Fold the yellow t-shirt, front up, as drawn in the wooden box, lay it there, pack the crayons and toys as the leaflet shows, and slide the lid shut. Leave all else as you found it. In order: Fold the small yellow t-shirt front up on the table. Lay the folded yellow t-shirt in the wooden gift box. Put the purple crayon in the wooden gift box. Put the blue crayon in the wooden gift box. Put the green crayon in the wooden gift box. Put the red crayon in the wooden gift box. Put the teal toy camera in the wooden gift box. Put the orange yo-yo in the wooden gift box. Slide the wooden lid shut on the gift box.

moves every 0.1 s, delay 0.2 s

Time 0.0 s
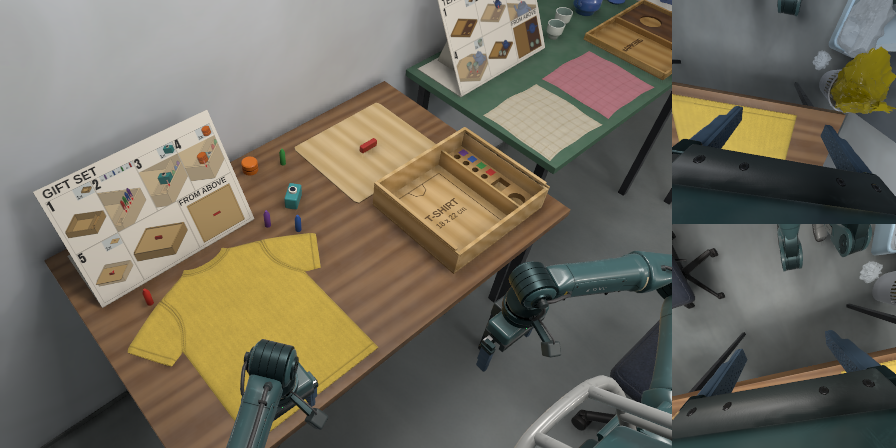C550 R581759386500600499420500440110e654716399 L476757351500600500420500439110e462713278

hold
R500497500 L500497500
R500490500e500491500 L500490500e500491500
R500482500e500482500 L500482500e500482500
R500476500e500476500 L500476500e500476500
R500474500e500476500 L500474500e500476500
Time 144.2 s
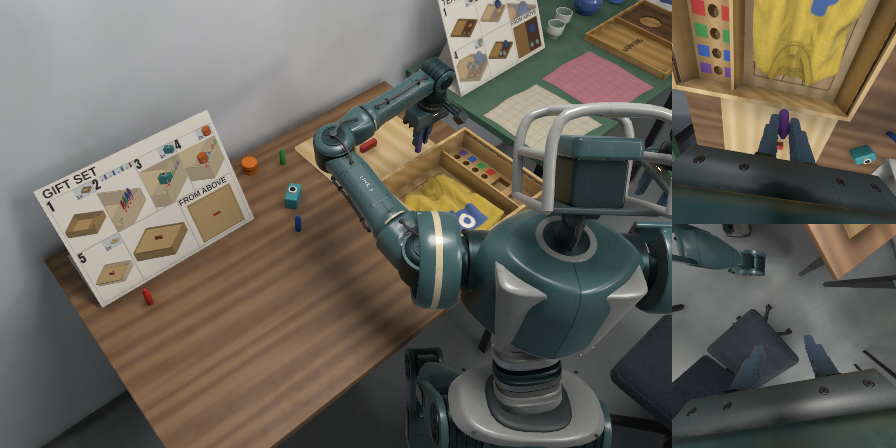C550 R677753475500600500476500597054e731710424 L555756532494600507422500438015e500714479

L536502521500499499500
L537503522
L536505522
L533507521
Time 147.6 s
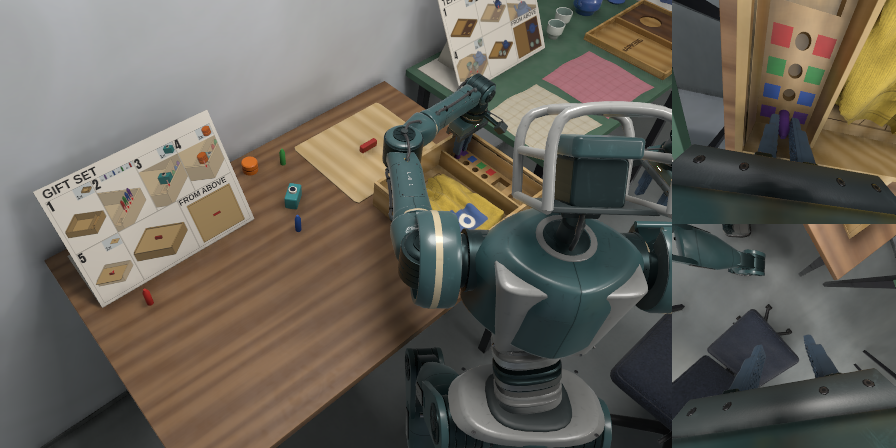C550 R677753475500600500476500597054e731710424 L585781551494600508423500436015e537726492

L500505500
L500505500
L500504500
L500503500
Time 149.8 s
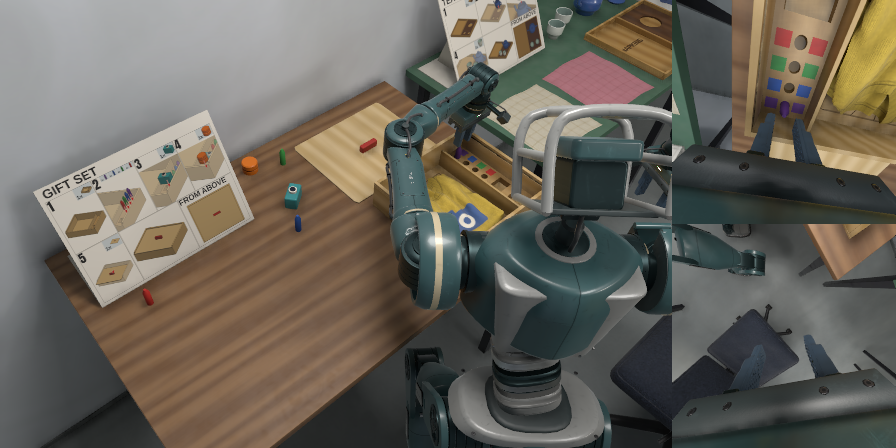C550 R677753475500600500476500597054e731711424 L585771551494599508423501436026e537721492

L500489500
L500496500
hold
hold
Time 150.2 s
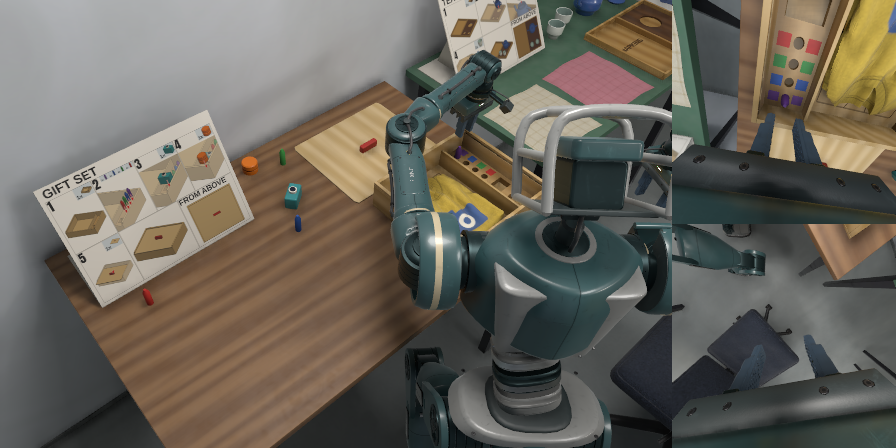C550 R677753475500600500476500597054e731711424 L585764551494600508423501436026e538717492

L494493497
L489486494500500500503
L484480491
L483481490500500500503e479488497
L480486489
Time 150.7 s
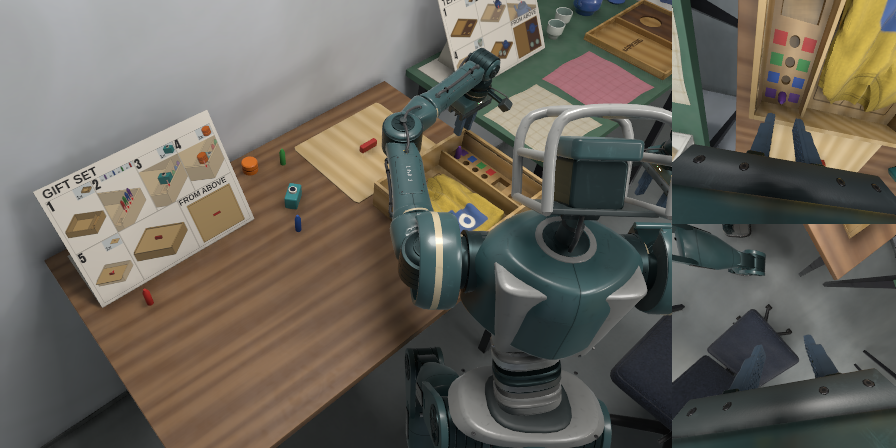C550 R677753475500600500476500597054e731711424 L583761550494599508423501436028e535716491

L477493488
L474498486499501500500
L472499484499502500500
L469500482500502500500
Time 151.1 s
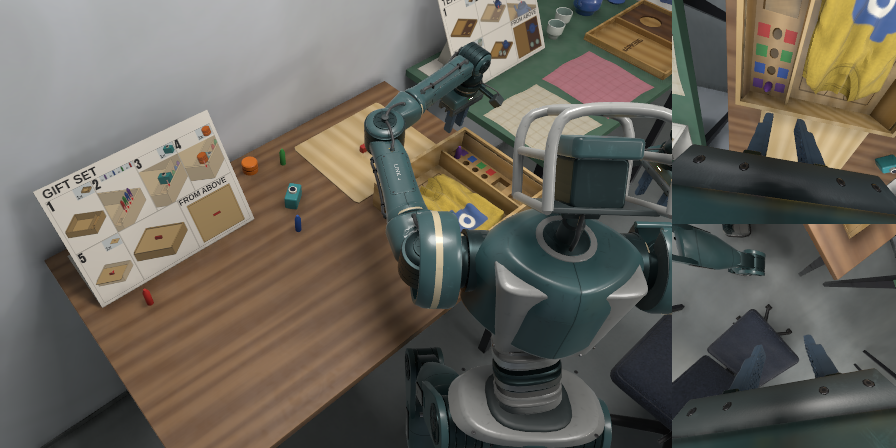C550 R677753475500600500476500597054e731710424 L575755545494599508423501436031e525713489

L466501482500502500500
L463501481e464500484
L461501480499502501503e463498480
L459500478500502501500
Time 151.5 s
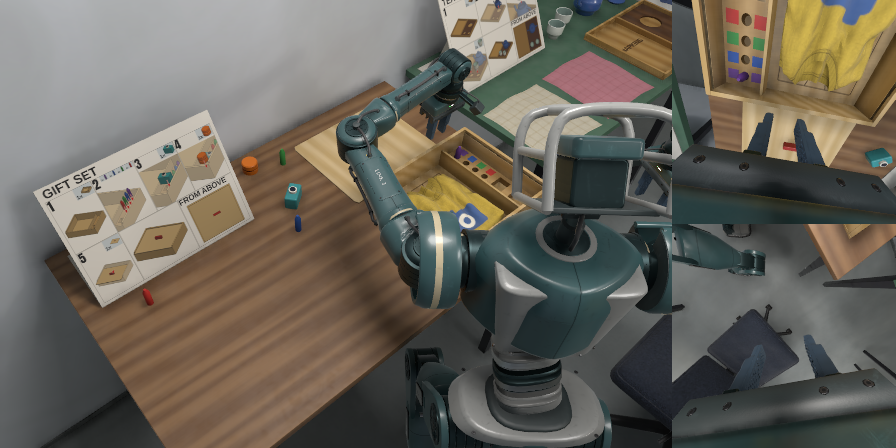C550 R677753475500600500476500597054e731710424 L560755537494600508421501439031e506714483

L457501477500502500500
L456501476500502500500
L455501476499502500500
L455501476499502500500
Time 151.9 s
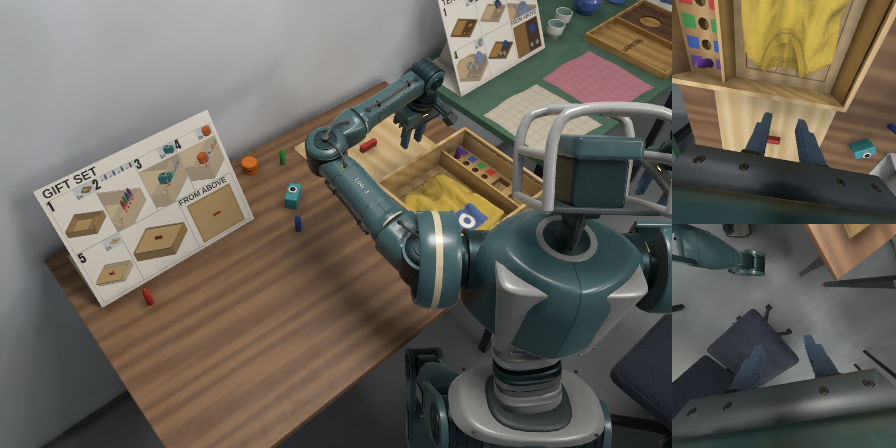C550 R677753475500600500476500597054e731710424 L545756530494599509420500441034e494714475

L454502476499502500500
L454503475500502501500
L455502476500502501500
L458502477500502500500
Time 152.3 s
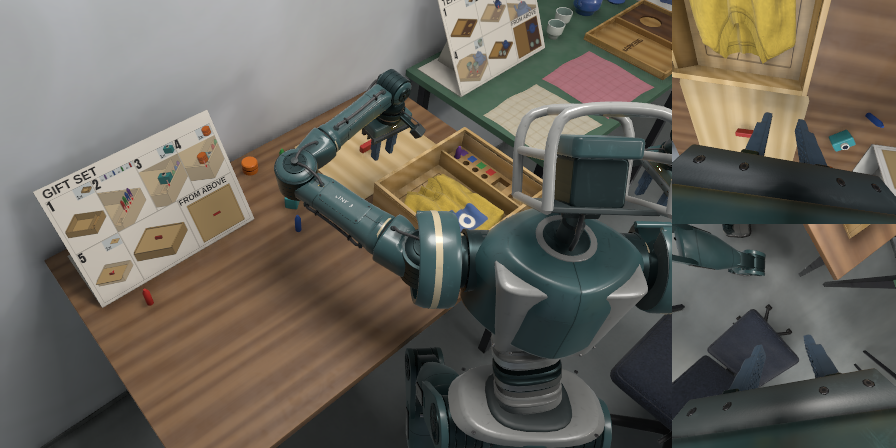C550 R677753475500600500476500597054e731710424 L526756519495600508418501443034e479717461

L459503477499502500503
L461503477499502501500
L464503479500502501500
L467503480500502500500
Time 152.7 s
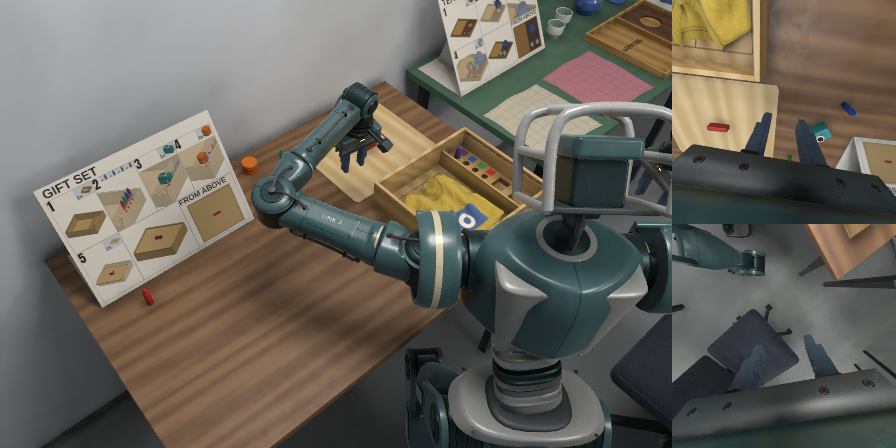C550 R677753475500600500476500597054e731710424 L508758510495600509416501446037e470720444

L470505481
L473509483
L475515484
L477520486
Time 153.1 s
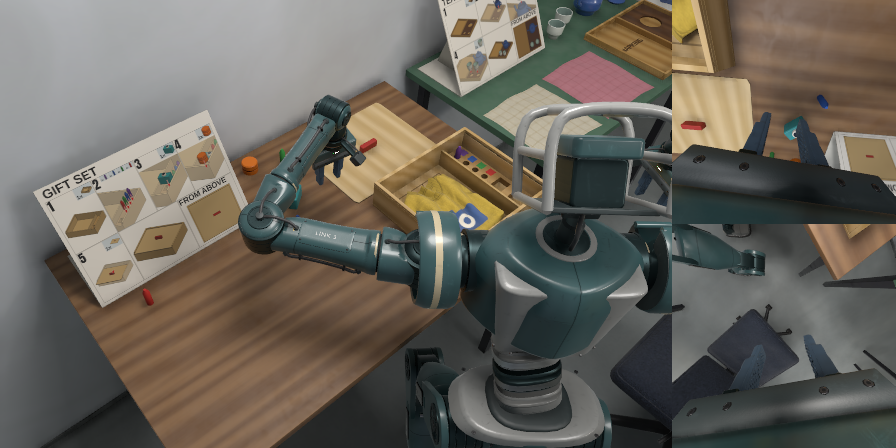C550 R677753475500600500476500597054e731710424 L493760500495600509415501448037e464722427

L479522487
L482523488
L484522489
L485521490
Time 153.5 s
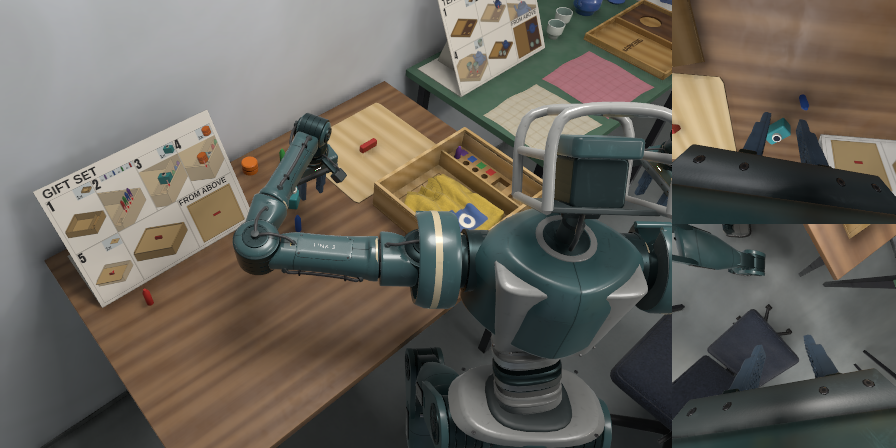C550 R677753475500600500476500597054e731710424 L483768494495600509415501448037e463722417

L487518491
L493511494
L498503498
hold
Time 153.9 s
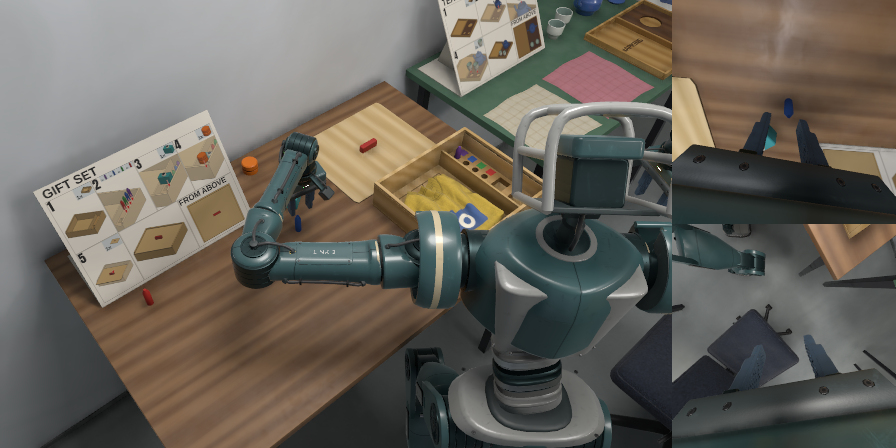C550 R677753475500600500476500597054e731710424 L478776490495600509415500448037e463722412

hold
L500504500
L499508500
L499512499
